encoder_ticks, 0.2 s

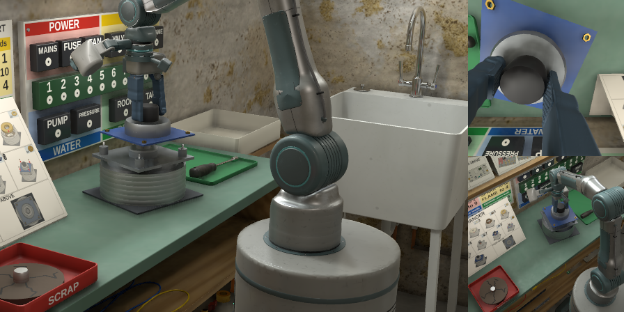R joints 16 12 103 0 64 6, 495 -133 216, 1 0 -100, 38 93 0, 54. Torso joints 75. Base. Camera -357 1470 632, 34 -90 -27, -93 -36 4
2230,2184,3223,2050,2780,2117,54,75,0,0,2048

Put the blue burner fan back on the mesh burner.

2234,2210,3196,2045,2780,2115,44,75,0,0,2048
